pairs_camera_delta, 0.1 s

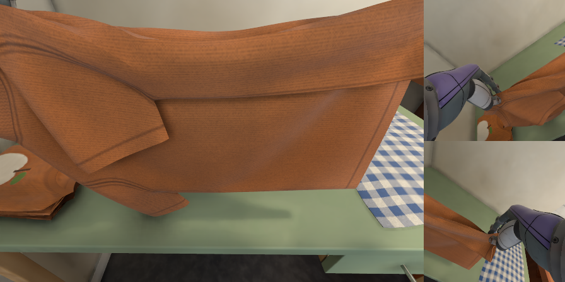R 178 -106 147, 0 68 74, 1 -74 68, 0, tips 17 45 122, 25 58 125, 4 59 125, -12 53 122. L -184 -107 151, 0 68 74, 0 74 -68, 1, tips 18 -40 124, 26 -56 126, 4 -55 125, -12 -51 122. Base. Head 0 39. Camera 1133, 0 -78 -63

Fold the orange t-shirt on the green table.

R: position x=+0 y=-4 z=+21 rotation rx=-0.1 ry=+0.0 rz=+0.0 thumb thumb_x=+2 thumb_y=+25 thumb_z=-13 index index_x=-5 index_y=-18 index_z=-8 middle middle_x=+0 middle_y=-9 middle_z=-4 ring ring_x=+0 ring_y=+0 ring_z=+0 | L: position x=+0 y=-5 z=+19 rotation rx=-0.1 ry=+0.0 rz=+0.0 grip=-1 thumb thumb_x=+2 thumb_y=-31 thumb_z=-16 index index_x=-7 index_y=+20 index_z=-9 middle middle_x=+1 middle_y=+9 middle_z=-4 ring ring_x=+0 ring_y=+1 ring_z=-1 | base forward=+0 left=+0 turn_left=+0.0
